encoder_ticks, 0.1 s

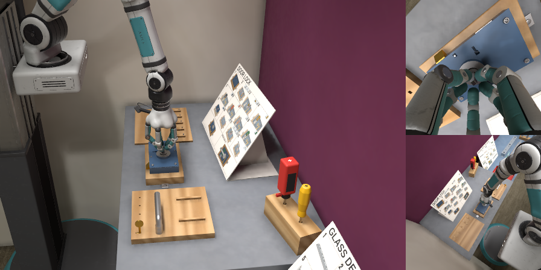R joints 24 37 127 4 16 -26, 425 -158 921, 1 1 -100, 100 -3 1, 17, tips 0 -17 147, 16 -5 147, 9 14 147, -10 13 146, -17 -5 147. Torso joints 826. Base. Camera 360 -1421 1713, 14 85 -51, 99 -15 2
2323,2473,3488,2091,2227,1752,17,0,-17,147,16,-5,147,9,14,147,-10,13,146,-17,-5,147,826,0,0,2048

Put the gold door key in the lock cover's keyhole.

2322,2456,3492,2088,2242,1756,18,0,-18,146,16,-5,147,9,14,146,-10,14,146,-17,-6,147,826,0,0,2048
